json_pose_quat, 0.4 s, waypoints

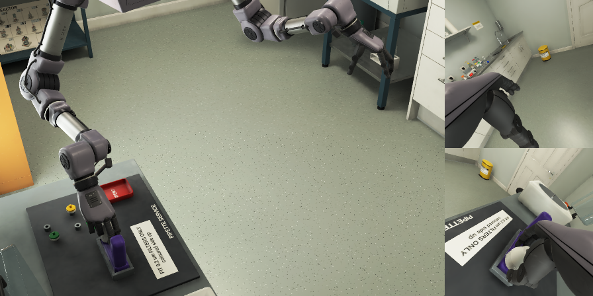R 421 -457 850, -1 1 -100, 99 -14 -1, 47, tips 15 16 124, 23 78 125, 5 78 125, -11 40 66, -27 38 59. L 576 429 1061, 13 -4 -99, -86 -50 -9, 96, tips 15 12 123, 26 -105 124, 5 -106 125, -16 -106 122, -40 -102 103. Base. Camera 1515 -968 1990, -61 52 -60, 66 75 -2
{"right": {"position": [0.421, -0.457, 0.850], "rotation": [0.007, -0.756, -0.655, 0.001], "gripper": 0.047, "thumb": [0.015, 0.016, 0.124], "index": [0.023, 0.078, 0.125], "middle": [0.005, 0.078, 0.125], "ring": [-0.011, 0.040, 0.066], "little": [-0.027, 0.038, 0.059]}, "left": {"position": [0.576, 0.429, 1.061], "rotation": [0.016, -0.863, 0.500, -0.065], "gripper": 0.096, "thumb": [0.015, 0.012, 0.123], "index": [0.026, -0.105, 0.124], "middle": [0.005, -0.106, 0.125], "ring": [-0.016, -0.106, 0.122], "little": [-0.040, -0.102, 0.103]}, "base": [0.000, 0.000, 0.000]}

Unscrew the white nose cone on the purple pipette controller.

{"right": {"position": [0.421, -0.458, 0.850], "rotation": [-0.001, -0.962, -0.272, 0.000], "thumb": [0.015, 0.015, 0.124], "little": [-0.027, 0.038, 0.060]}, "left": {"position": [0.577, 0.429, 1.061]}}
